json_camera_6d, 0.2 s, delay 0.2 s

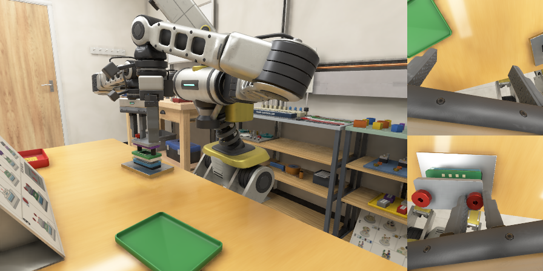R -218 -5 824, 0 98 22, -90 -10 42, 23. L -112 -10 553, 0 98 22, -17 -22 96, 110. Base. Camera 290, 0 -98 -22
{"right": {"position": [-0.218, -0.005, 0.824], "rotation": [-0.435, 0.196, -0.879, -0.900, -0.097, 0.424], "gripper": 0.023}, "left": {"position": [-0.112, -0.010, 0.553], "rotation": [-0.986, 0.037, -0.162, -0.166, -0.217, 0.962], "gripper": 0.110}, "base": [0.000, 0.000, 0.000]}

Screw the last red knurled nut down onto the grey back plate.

{"right": {"position": [-0.219, -0.005, 0.824], "rotation": [-0.972, 0.051, -0.228, -0.234, -0.213, 0.949], "gripper": 0.000}, "left": {"position": [-0.111, -0.010, 0.553], "rotation": [-0.986, 0.037, -0.162, -0.166, -0.217, 0.962], "gripper": 0.110}, "base": [0.000, 0.000, 0.000]}
